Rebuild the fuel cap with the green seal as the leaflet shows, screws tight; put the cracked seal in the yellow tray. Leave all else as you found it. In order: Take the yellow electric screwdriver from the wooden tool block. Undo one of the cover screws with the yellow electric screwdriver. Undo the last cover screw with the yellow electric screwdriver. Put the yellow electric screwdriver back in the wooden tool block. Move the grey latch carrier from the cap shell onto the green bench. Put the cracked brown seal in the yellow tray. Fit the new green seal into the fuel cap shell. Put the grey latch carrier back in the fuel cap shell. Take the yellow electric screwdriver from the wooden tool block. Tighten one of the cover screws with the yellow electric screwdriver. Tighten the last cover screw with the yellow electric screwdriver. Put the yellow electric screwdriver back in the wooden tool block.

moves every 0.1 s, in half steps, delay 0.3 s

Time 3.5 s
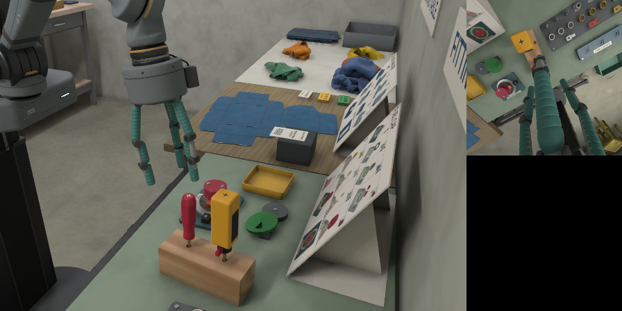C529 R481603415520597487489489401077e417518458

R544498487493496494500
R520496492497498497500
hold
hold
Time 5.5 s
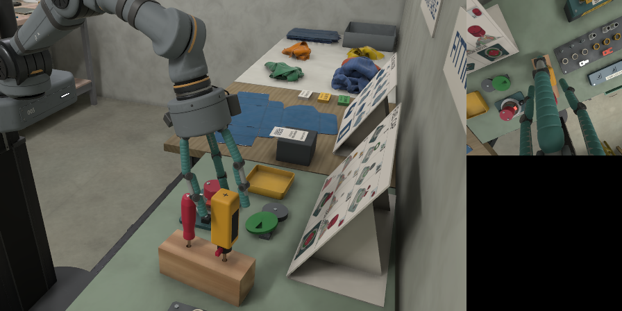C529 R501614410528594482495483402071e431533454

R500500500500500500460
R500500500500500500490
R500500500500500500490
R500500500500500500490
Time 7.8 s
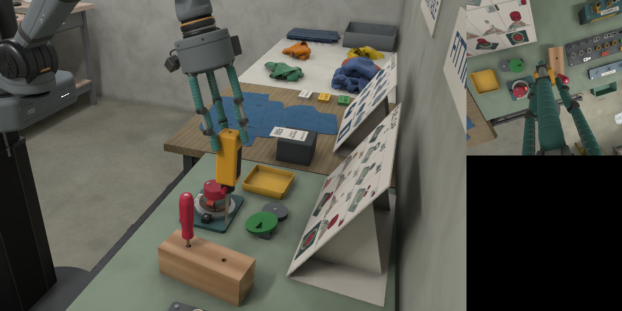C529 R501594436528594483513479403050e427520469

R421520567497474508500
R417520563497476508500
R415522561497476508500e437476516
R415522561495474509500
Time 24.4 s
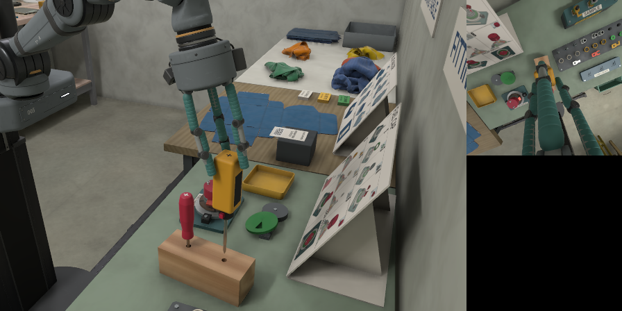C529 R501594410526595484498484401050e433536452

R498510501
R496520501499500498500
R498522501
R496518500
R498518501
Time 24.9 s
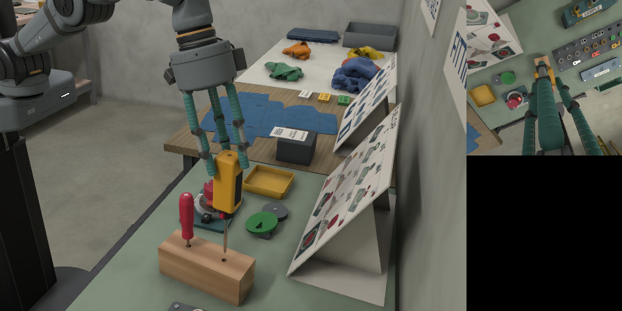C529 R502595411526595484498484401050e433535453

R499518503e495506493
R499518503
R498516501
R500510500
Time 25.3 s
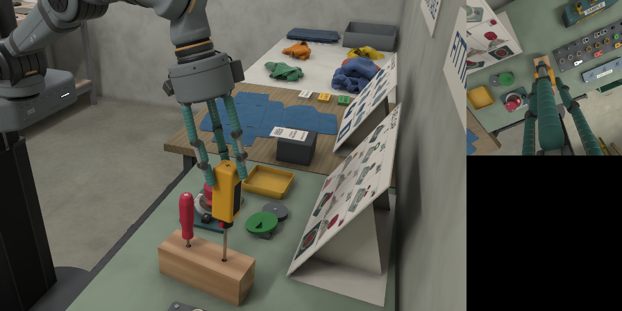C529 R501600411527595483498483401050e430534452

hold
hold
R498496501
R498498501
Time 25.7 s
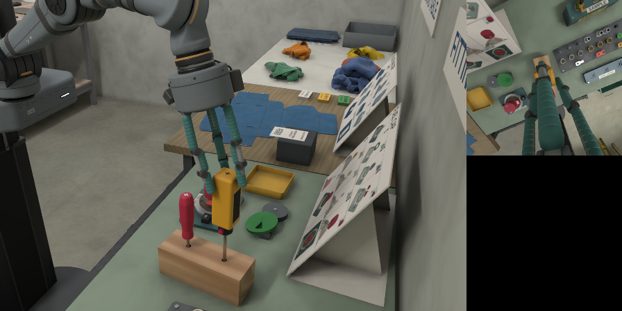C529 R501603411527595483498483401050e430535451

R498510501
R500524500
R500534500
R499536503
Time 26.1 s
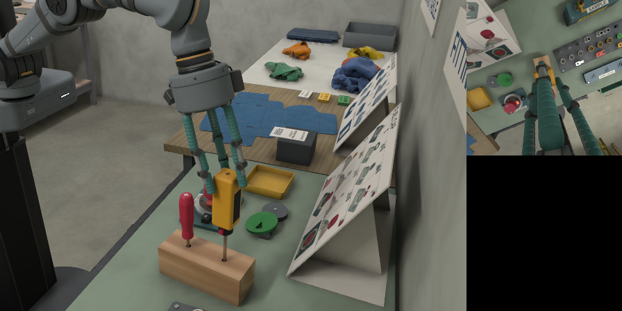C529 R501603411527595483498483401050e430535452

R499532503
R499526503500500500528
R500514500
R500504500
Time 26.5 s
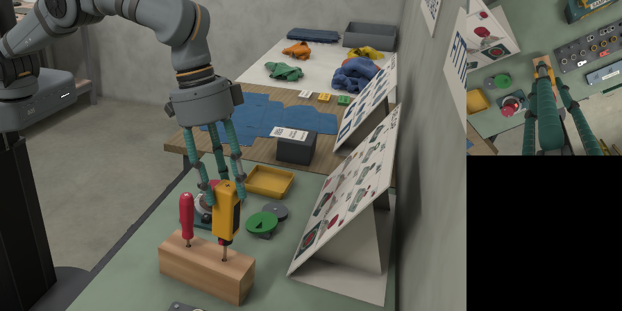C529 R501610410527595483498483401050e430536451

R498500501
hold
hold
hold
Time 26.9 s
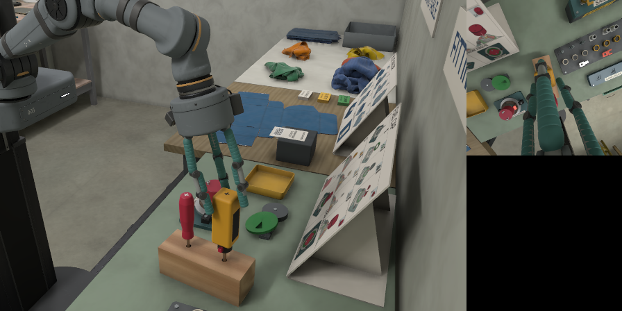C529 R501614411527595483498483402061e430537451

hold
hold
R496482501
R493462505500500500496
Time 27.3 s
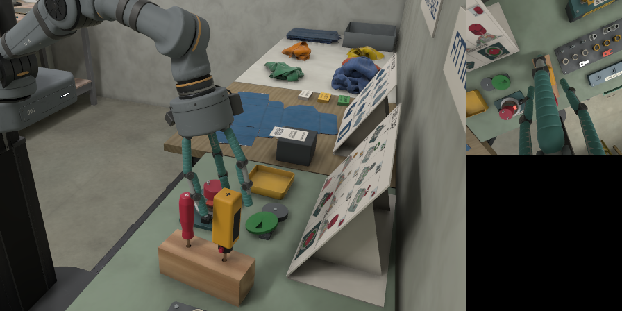C529 R501614411527595483498483401078e430537451

R487440516
R485432532501498504500
R487466561503494507500
R491514587505492513500
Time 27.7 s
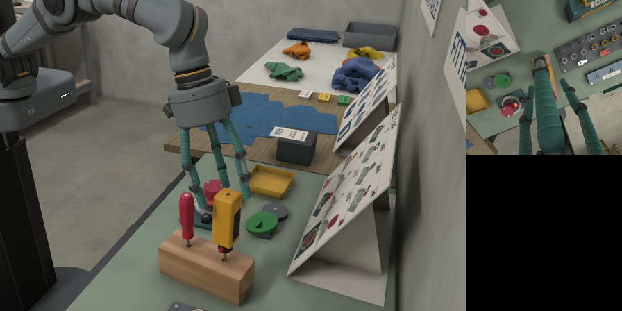C529 R500609411527595483498483401075e429535451

R493540602508490514500
R494542601508492514500
R493546597508492514500
R492552595507492512500
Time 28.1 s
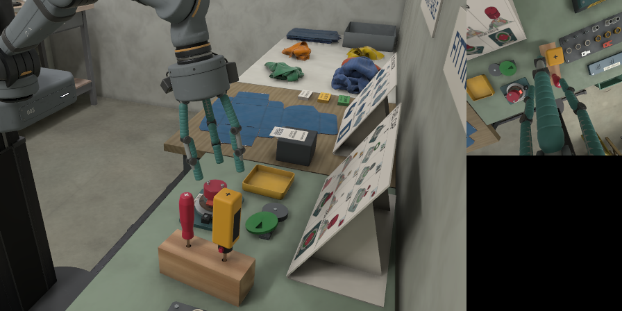C529 R497605426522597487503486401074e427529458

R493560591507492512500
R493562586507492512500
R494566584506492510500
R493568582506492510500
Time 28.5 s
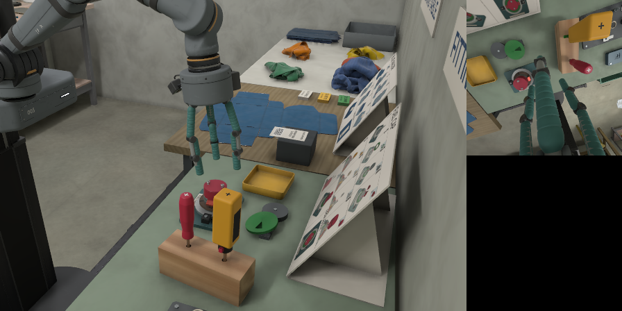C529 R496615447513599493510491401074e430528466

R494566578506492510500
R495562571506494509500e528532528
R495548553503496507500e520530522
R496530534502498506500
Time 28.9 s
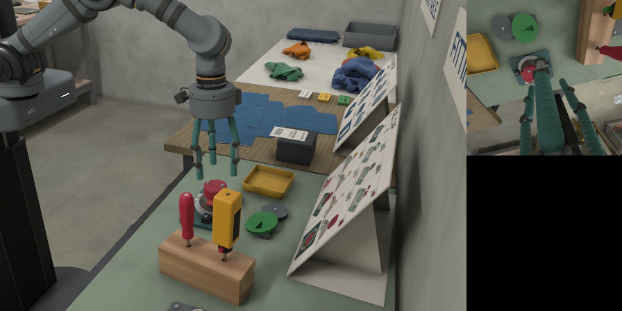C529 R494630465505600497517497401074e436532474

R498512518503498501500
hold
hold
hold
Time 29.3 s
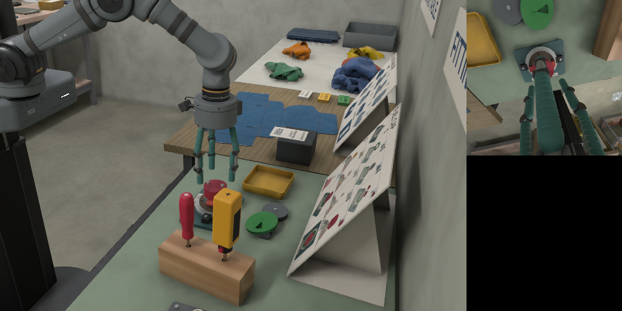C529 R494639476500600499519499402074e441538479

hold
hold
R501512497500502500500
R503526497
R505538496500502500500
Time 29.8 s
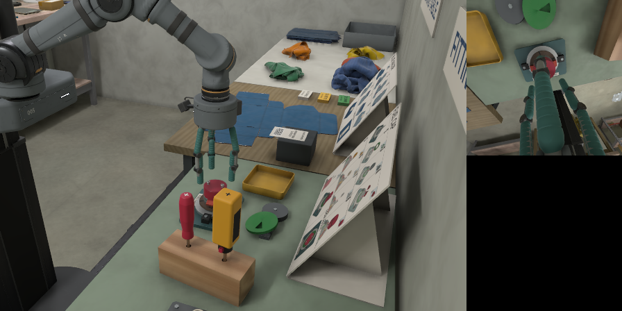C529 R494639476500600500520500402074e441538479

R503542497500502500500
R500542500
R500540500
R500536500
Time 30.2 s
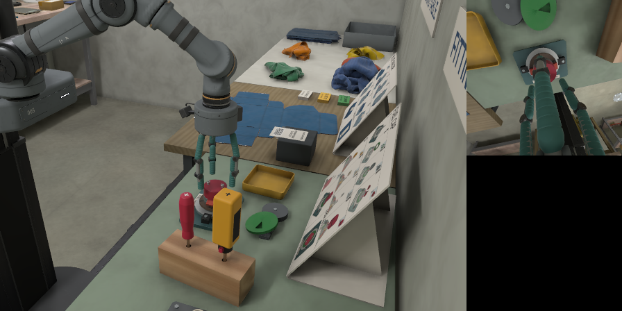C529 R494644475500600500519500402074e443541478

R500528500
R500516500
hold
hold
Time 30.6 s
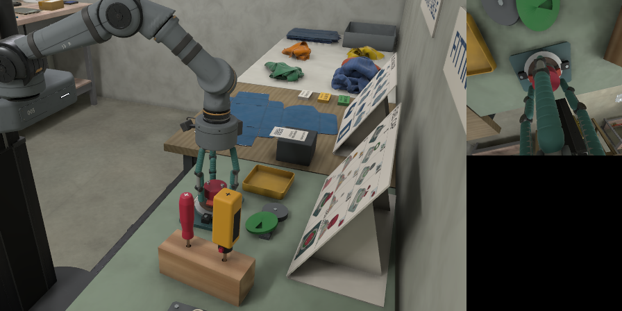C529 R494653475500600500518500402074e446546478

R500500500500500500460
R498500501500500500460
R500500500500500500460
R500500500500500500460
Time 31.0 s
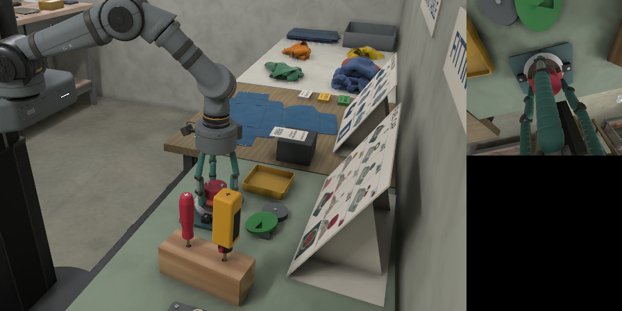C529 R494655475500600500518500402074e446547478

R500500500500500500460
R500500500500500500490
R500500500500500500490
R500500500500500500490
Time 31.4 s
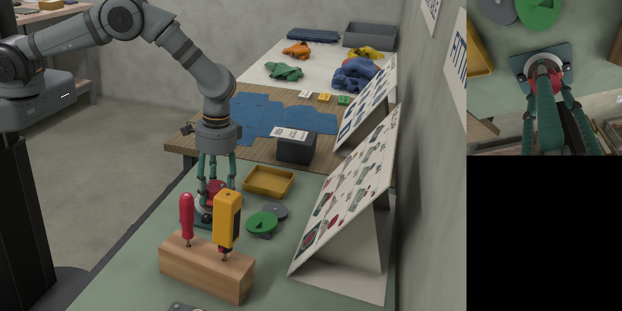C529 R494655475500600500518500402058e446547478

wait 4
R500496500
R500490500
R500486500
R500484500
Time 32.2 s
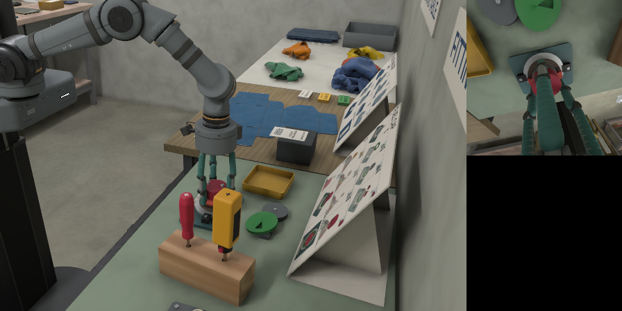C529 R494655475500600500518500402057e446547478

R500486500
R500482500
R500474500
R500466500
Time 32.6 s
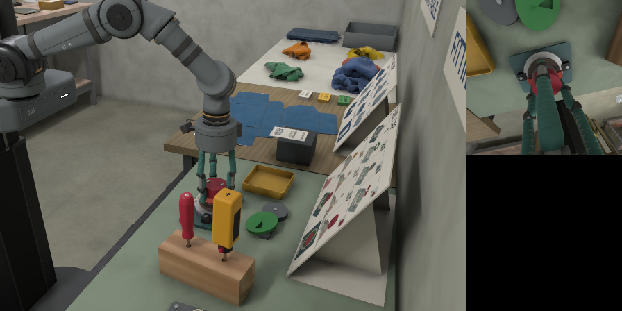C529 R494653475500600500518500402057e445546478

R500460500
R501456502
R501456508
R501462519
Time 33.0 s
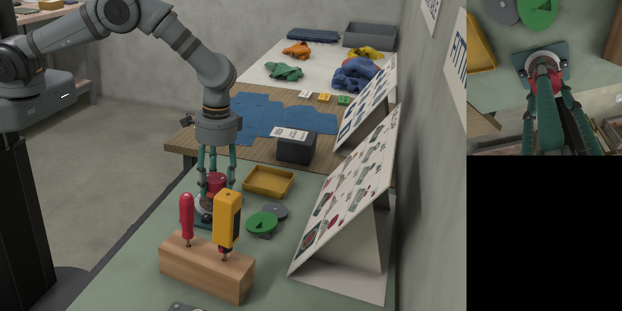C529 R494648475500600500518500402057e444543478

R501474540
R501486564
R502494581
R502496587
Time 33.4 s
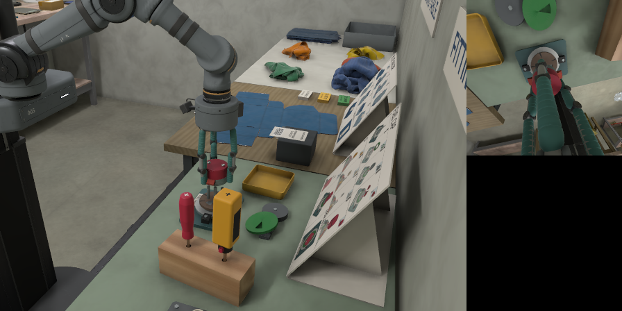C529 R494639477500600500518500402057e442538480

R503498589
R502498587
R500502588
R501510585
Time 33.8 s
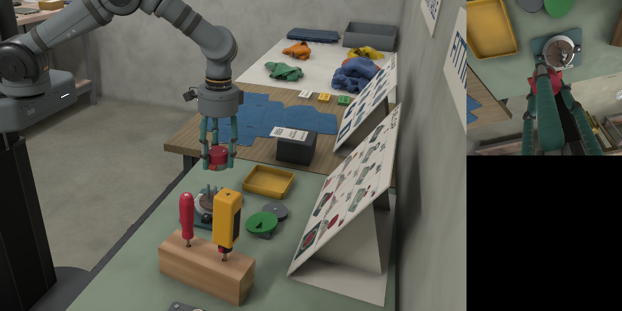C529 R495638493500600500518500402057e443536489

R502536566e513530538
R502562542
R498578518
R500580504
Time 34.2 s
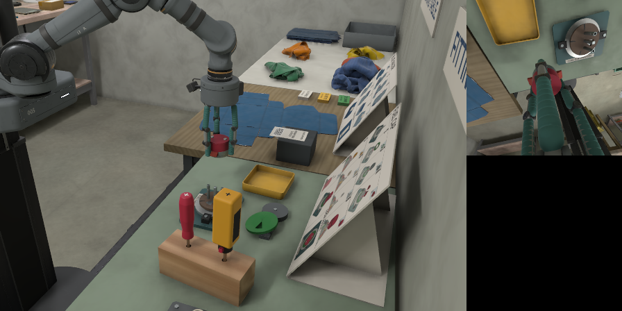C529 R495639512500600500518500402057e445537501

R497564499
R499544498
R499520498
hold
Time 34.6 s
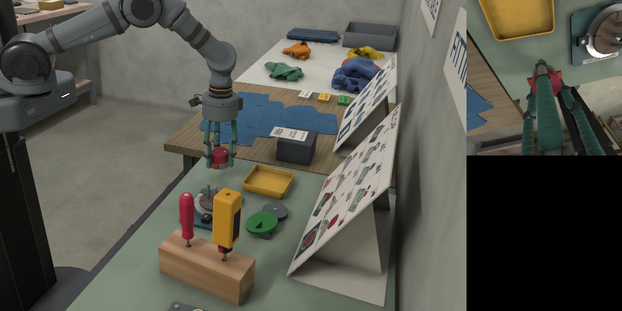C529 R495655518499600500518500402057e449547505

hold
hold
hold
hold
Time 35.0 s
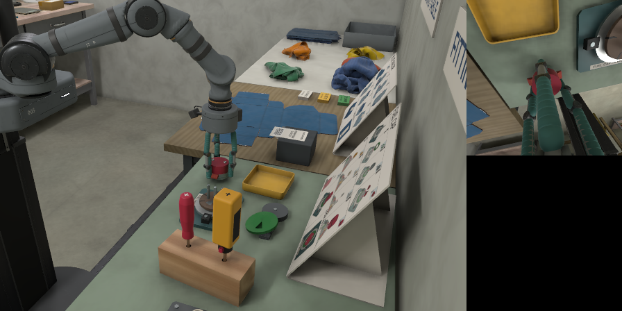C529 R495661518500600500518500402057e450551505

R499496498
hold
R499498498
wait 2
R500504500
R498510501
R498512501
R501512502500500500516
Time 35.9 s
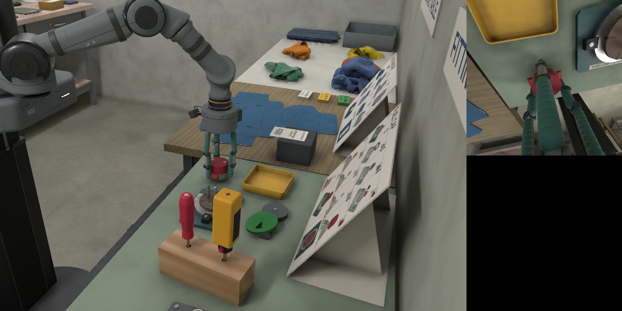C529 R495661517500600500518500402057e450551505

R501508502
hold
hold
R499500498
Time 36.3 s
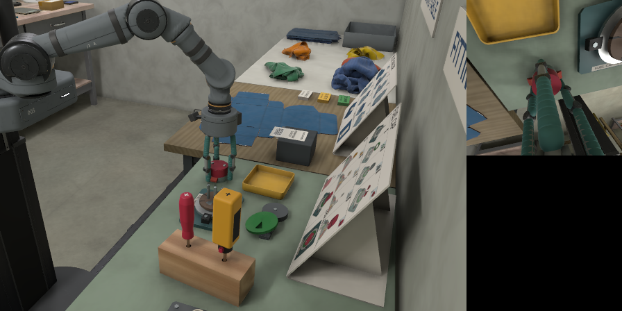C529 R495664518500600500518500402057e451553506

hold
hold
hold
R500482500
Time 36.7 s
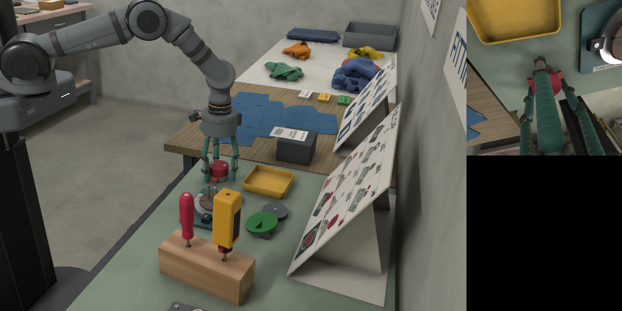C529 R495664518500600500518500402074e451553506

R500458500
R500430500
R499414498500500500518
R500408483500504500500
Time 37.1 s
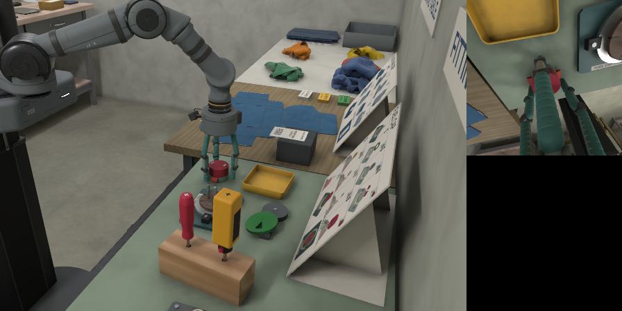C529 R495661518500600500518500402074e451552505

R500420461501508502500
R500454429501516502500
R499490404499522503500
R496506392498522501500
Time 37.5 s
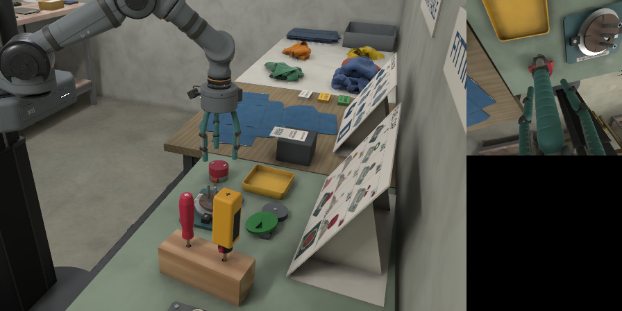C529 R495643515501600500516500401084e446541503

R496508392500522500500
R496506396500522500500
R498506406500520500500
R498504430500516500500
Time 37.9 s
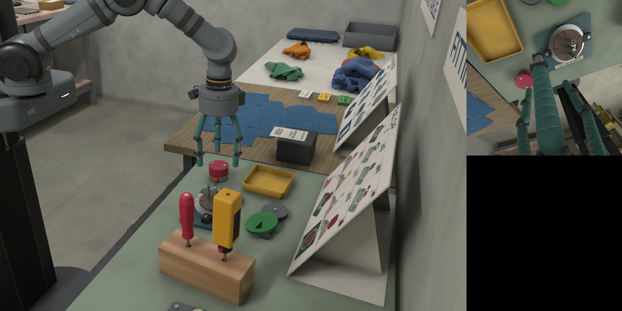C529 R495640495500600500501500400092e444537492

R499502453500510500500
R499502477
R500502494498502501500
hold
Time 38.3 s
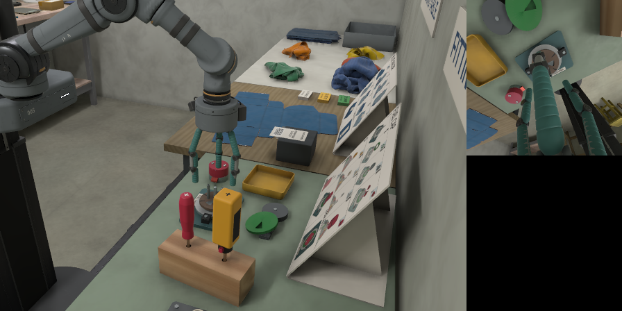C529 R494641477500600501488501401092e443538480

hold
R500512500
R500526500e501516497
R501538502e507526497
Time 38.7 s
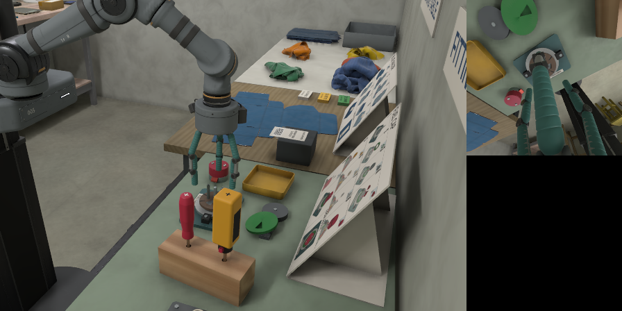C529 R494642475500600500486500401092e443539479

R501544502e506526498
R500548500
R500548500
R500538500
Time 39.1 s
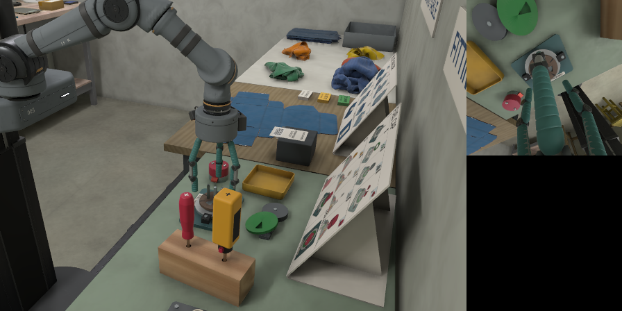C529 R494648475499600500486500401092e444542478

R500528500
R500514500
hold
hold
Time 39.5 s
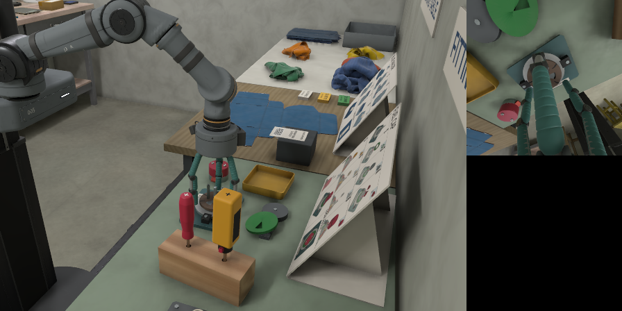C529 R494657475499600500486500401092e447548478

R501498502499500498481
hold
R500500500
hold
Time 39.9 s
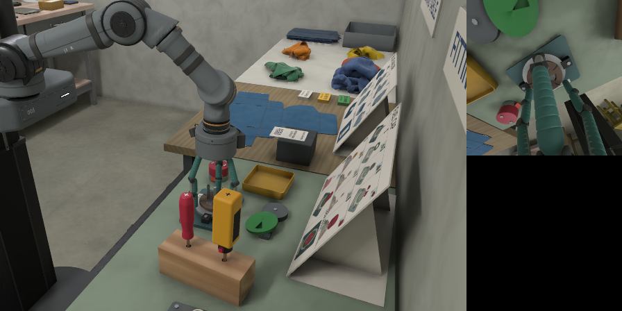C529 R494658475500600500486500401092e447549478

hold
hold
hold
hold
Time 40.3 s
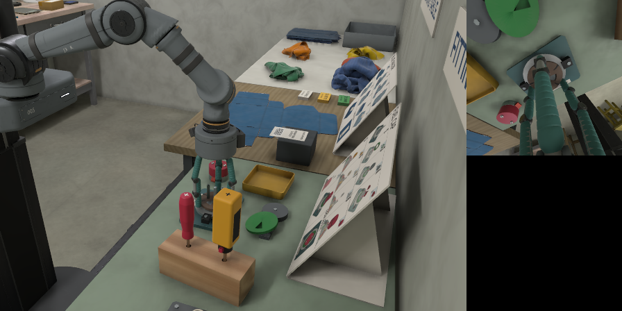C529 R494658475500600500486500401074e447549478

R500484500
R500464500
R500448500
R500440500
R503436503
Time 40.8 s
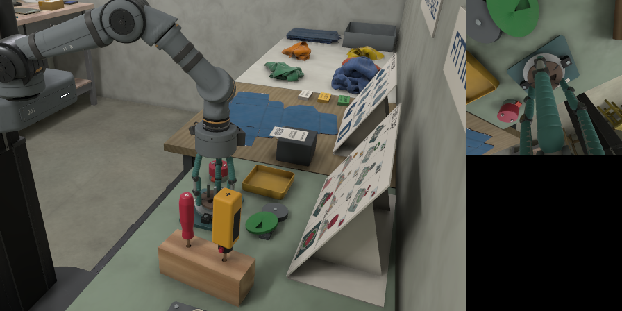C529 R494656475500600500486500401074e446548478

R510442509
R530462527501500497500
R551484547500500496500
R568502564500500494500
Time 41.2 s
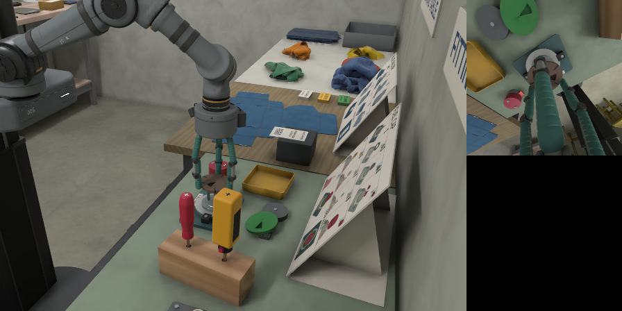C529 R495643476501600500486500401073e443541479

R578510573499500492500
R580512574498502490500
R580512574500502489500
R577512571500500489500
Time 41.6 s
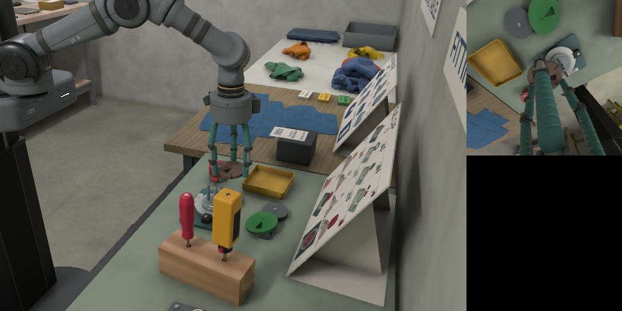C529 R506640487504600500486501401073e447542485

R570510565498500490500
R556508549499500492500
R538504532500500494500
R518502514
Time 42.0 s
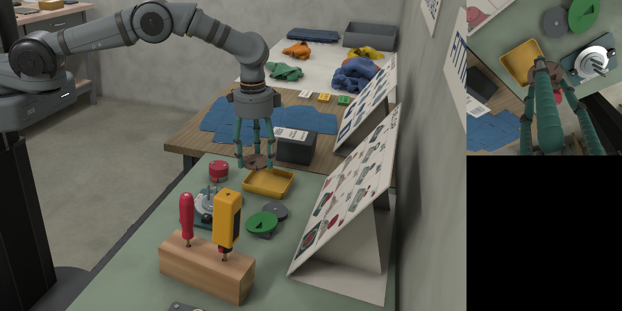C529 R522642502510599500486502401073e457552497

hold
hold
hold
hold
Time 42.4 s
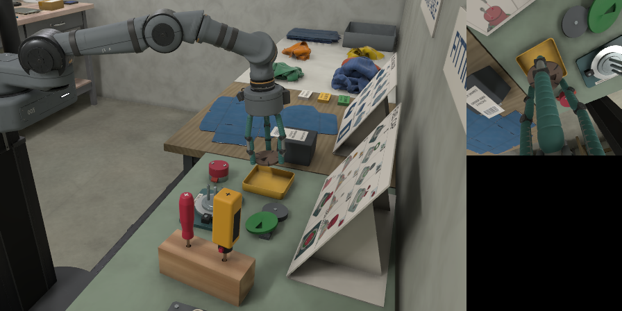C529 R529643509513599500486502401073e461560505

hold
R502500499
R503500501
hold
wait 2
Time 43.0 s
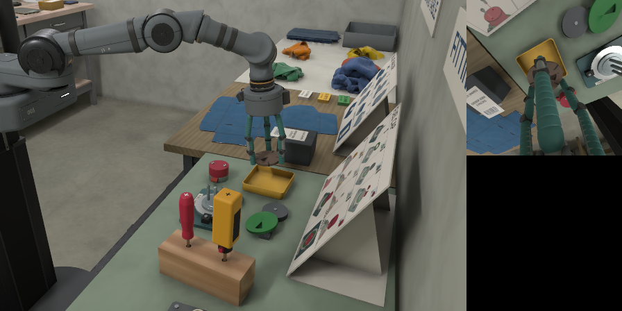C529 R529643508514599500486502401073e461560504

R499512498
R499528498500502500500
R502544499
R502552499
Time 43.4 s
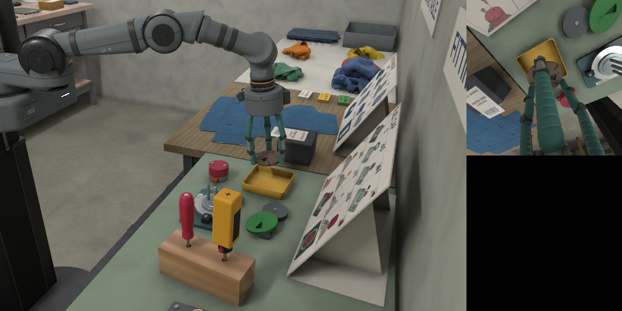C529 R529643509514599500486502401073e461560505

R502556499
R500552500
R500542500
R500530500501500497511
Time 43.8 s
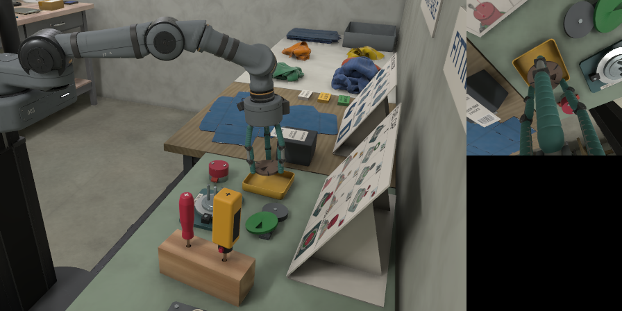C529 R530652508513599500485502401073e462565505

R500516500
hold
hold
hold
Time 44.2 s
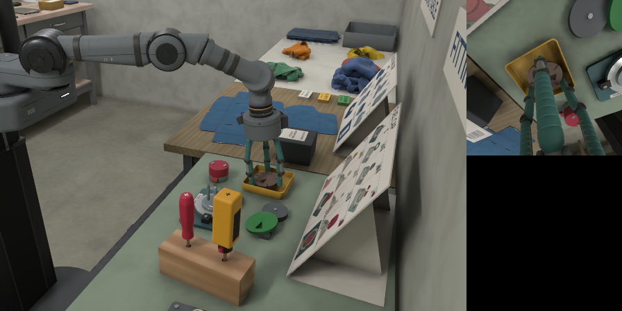C529 R530661508514599500485502401075e463571505

hold
hold
R502482499
R502462499
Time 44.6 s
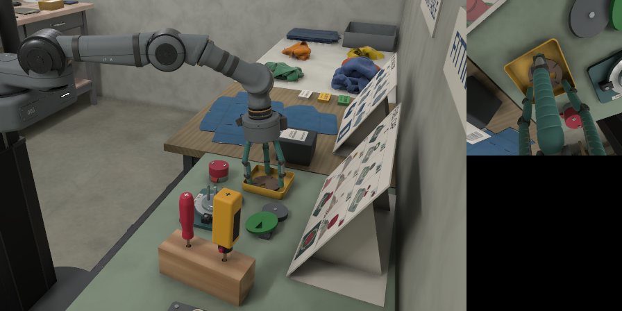C529 R530662508514599500485502401085e463571504

R500436500
R499416498498500501511e491454499
R497410486
R495420470498496501500
